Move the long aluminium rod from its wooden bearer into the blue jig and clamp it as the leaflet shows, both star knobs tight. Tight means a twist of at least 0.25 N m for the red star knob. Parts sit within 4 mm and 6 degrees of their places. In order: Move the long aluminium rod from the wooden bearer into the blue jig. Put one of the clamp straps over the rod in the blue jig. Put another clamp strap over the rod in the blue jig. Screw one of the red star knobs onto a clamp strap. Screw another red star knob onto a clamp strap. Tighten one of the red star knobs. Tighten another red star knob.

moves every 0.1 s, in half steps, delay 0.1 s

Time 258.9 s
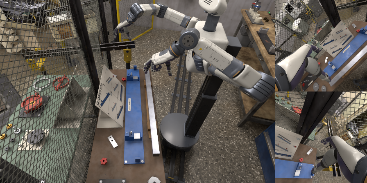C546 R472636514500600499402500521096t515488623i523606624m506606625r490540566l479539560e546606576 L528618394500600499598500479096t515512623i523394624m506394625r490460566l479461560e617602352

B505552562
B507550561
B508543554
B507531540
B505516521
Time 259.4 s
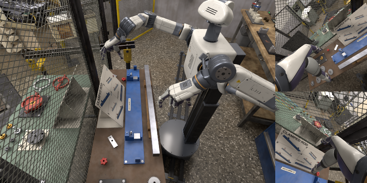C546 R461636451500600501400500499096t515488623i523606624m506606625r490540566l479539560e520606532 L541620346500600501600500501096t515512623i523394624m506394625r490460566l479461560e638602329

hold
hold
hold
hold
R501500491
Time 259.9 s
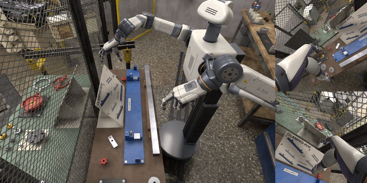C546 R460636449500600500400500497096t515488623i523606624m506606625r490540566l479539560e516606524 L543619346500600500600500503096t515512623i523394624m506394625r490460566l479461560e641602326

hold
hold
hold
hold
hold
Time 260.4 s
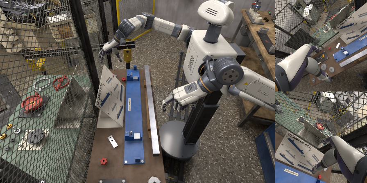C546 R460636448500600500400500497096t515488623i523606624m506606625r490540566l479539560e516606524 L543619344500600500600500503096t515512623i523394624m506394625r490460566l479461560e641602326

R512514481486498492500t500505501i500493501m500494500 L497508498t500495501i500508501m500506500
R525530464471498482500t500512501i500485501m500488500 L493518496t500488501i500515501m500512500
R544544445450498467500t500513501i501486501m500488500 L489524498t500487501i501514501m500512500
R557544434432500453500t500513500i501489500m500488500 L488526504t500487500i501511500m500512500
R567534431419506440500t500505500i500496500m500490500 L485530505t500495500i500504500m500510500
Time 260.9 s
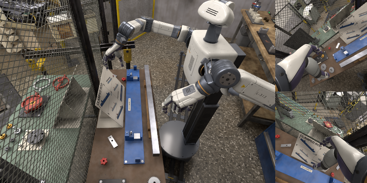C546 R467642438516595475401515494077t515500624i524591626m506594625r490540566l479539560e515612526 L541623344500600500600500503077t515500624i524410626m506406625r490460566l479461560e641602325

R570514437414512434500t500506500i500496500m500495500 L485536502t500494500i500504500m500505500
R561490451414516430500t500503500i499500500m501500500 L484540499t500495500i500501500
R551472468414518426500t500512500i500495500m500497500r500500498l500500499 L484544499t501482499i499508500m500506499r500500498l500499498
R533458492418520423500t500501500i500501500m500499500r500500499 L481546500t500494500i500503500m500504500r500500499l501500500
R519450514422522421500t500512499i500494499m500492499r500500499l500500499 L480548502t500503500i500499500m500501500l500500501
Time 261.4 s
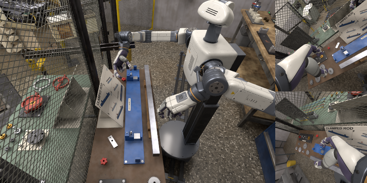C546 R484639423549531419423559476059t515511624i524585626m506586625r490540565l479539559e517640534 L537633344500600500600500503053t516485624i523418626m506416625r490460565l478461559e639603324

R500446538425524420500t500496500i500501500m500499500r500500501l500500501 L479548503r500500501l500500501
R486446557426524419500m500501500l500500501 L480546502
R470452578428524415500 L481546500
R461462593430524416500 L481548500
R454476608433522418500 L483548501
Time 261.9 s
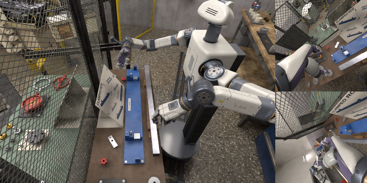C546 R480622436521447418465574443062t515509624i524585626m506585625r490540566l479539560e529664543 L532645345500600500600500503061t515491624i524415626m506415625r490460566l478461560e636603323

R450490618434522421500 L483548501
R450504622439520427500 L485548502
R456516621443518432500 L487550502
R460526621446516436500 L490550501
R464534622446516438500 L492550502
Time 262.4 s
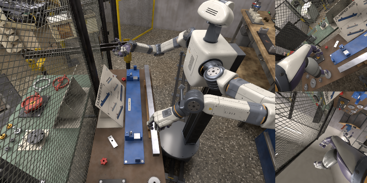C546 R466621468461418459494547412062t515508624i524585626m506585625r490540566l479539560e548680552 L528658345500600500600500503062t515491624i524415626m506415625r490460566l478461560e631604320

R471542619449514442500 L492550502
R475550619449514442500 L494552501
R482556616449514445500 L497552501
R489560613451516446500 L497550501
R499568612451516446500 L499552502
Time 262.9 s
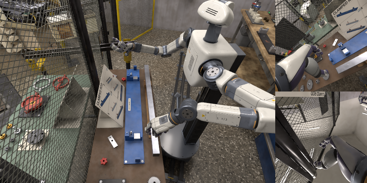C546 R458634501420440500496505400062t515508624i524585626m506585625r490540566l479539560e566688559 L526671346500600500600500503062t515491624i524415626m506415625r490460566l478461560e627605319

R506570607452516449500 L501552503
R514576606449516449500 L503552502
R521578603449516449500 L503550502
R529580598449518449500 L506550501
R536582593449520449500 L506550501
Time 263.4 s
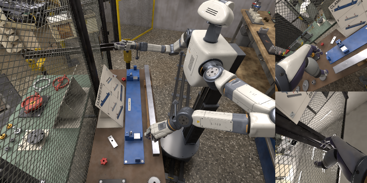C546 R461655529405490529476468409062t515508624i524585626m506585625r490540566l479539560e585688567 L527684346500600500600500503062t515491624i524415626m506415625r490460566l478461560e623607317

R549584584447520448500 L508550503
R557584578447520448500 L508550503
R569582571447524446500 L507552500
R577580562446526443500 L506552501
R589580550444526442500 L506552501
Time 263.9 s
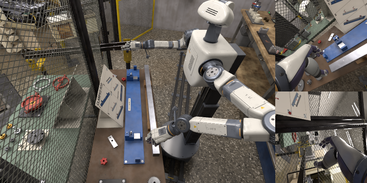C546 R476679550420549536441449438062t515508624i524585626m506585625r490540566l479539560e603680575 L529698347500600500600500503062t515491624i524415626m506415625r490460566l478461560e620610315

R596576539445528440500 L506550501
R605570525448530439500 L506550501
R609568511452530437500 L504548500
R609568499456530438500 L502544501
R604570492463528442500 L500540500
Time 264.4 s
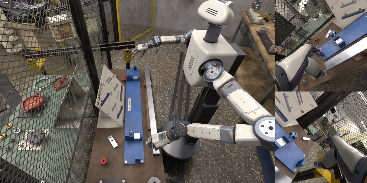C546 R504700557467593517407471478062t515508624i524585626m506585625r490540566l479539560e620667581 L530710347500600500600500503062t515491624i524415626m506415625r490460566l478461560e615616313

R586570490472524454500 L500534500
R565568491482518465500 L500528500
R539558491489510479500 L500522500
R518544494495504490500 L500518500
R507528497 L500510500
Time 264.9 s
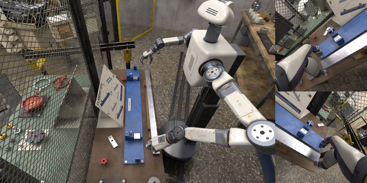C546 R523716553499600500400499497062t515508624i524585626m506585625r490540566l479539560e627666579 L530718347500600500600500503062t515491624i524415626m506415625r490460566l478461560e611620312

R501514498
L500502500
hold
L500500500
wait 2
R501516503 L500516500
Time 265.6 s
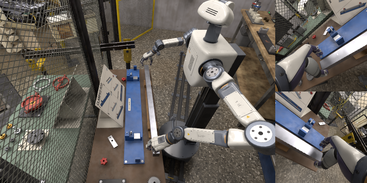C546 R523719553500600500400500497062t515508624i524585626m506585625r490540566l479539560e627667578 L530719347500600500600500503062t515491624i524415626m506415625r490460566l478461560e610621312

R501534503t500505500i500496500m500495500 L501534503500498500500t500494500i500504500m500505500
R501542503501500498500 L501542503
R500538500t500505500i500496500m500495500 L499536502i500504500
R500534500t500503500m500498500 L498534499t500497500
R501528498t501516498i499492499m500493499r500500498l500500498 L500528500t500487498i500506499m500506499r500500498l501500498
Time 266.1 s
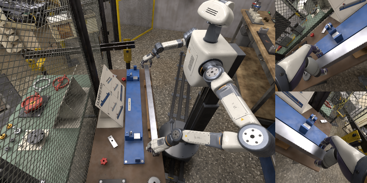C546 R523727554501600500400501497053t515513624i524581626m506580625r490540566l479539560e627669576 L530727347500600500600500504052t515486624i524419626m506420625r490460566l478461560e606624312

R500516500t500506499i500496499m500497499r500500499l500500499 L502518501t500496500i500503500m500503500r500500499l501500500
Rt500497500i501500500m500501500r500500501 Lt500503500i500501500m500499500r500500501
Rt499492501i501503501r500500501l501500501 Lt500507501i500498500r500500501l500500501
Rt499502501i500496501m500496501 Lt500497500i500505500m500504500
R500500500t500504500i500495500m500496500 Lt500495500i500505500m500504500
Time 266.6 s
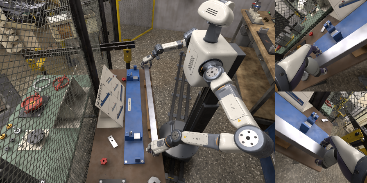C546 R523730554500600500400500497049t515515624i524579626m506579625r490540566l479539559e627671575 L530730347500600500600500504049t515485624i524422625m506421625r490460566l479461559e604626312

Rt500506500i500494500m500495500 Li500505500m500504500
Rt500505500i500493500m500495500 Lt500496500i500505500m501504500
Ri500499500 Li500501500
Rt500507499i499495499m500497499 Lt500501500m500499500
Rt502524493i498487496m500490496r500500498l500500498 Lt501484496i499508498m499506498r500500499l500500499
Rt504539485i498479494m499482493r500500497 Lt503468490i498517496m499515495r500500497l500500497
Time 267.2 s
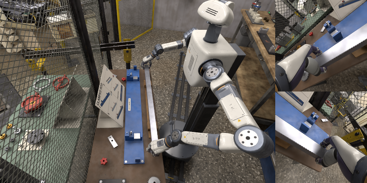C546 R523730554500600500400500497036t515521625i524573626m506573625r490540566l479539559e627671575 L530730347500600500600500504038t515480624i524427626m506426625r490460566l479461559e604626312

R500498500t505542482i498477493m499480492l501500497 L500496500t504458482i498523493m499521492
R500478500t505543481i497475492m499478492r500500497 L500478500r500500497l501500497
R497456501r500500497l501500497 L496456500t505458482i497524493m500521492r500500497l501499498
R481444500r500500497 L482446498l501499498
R463450498r500500497l500500498 L463448498r500500497l500500498
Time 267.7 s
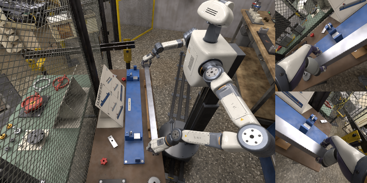C546 R523725554500600500400500497033t515524624i523572625m506572625r491540561l480539555e627669576 L529725347500600500600500504034t515477624i524428625m507428625r490460561l479460555e606624312

R442468499r500500497l500500498 L441466496
R428488498 L427486497r500500497l500500498
R421496498 L422498496
R424498497r499501498l500501499 L425500496
R428498498 L428500495r499499499l500499499
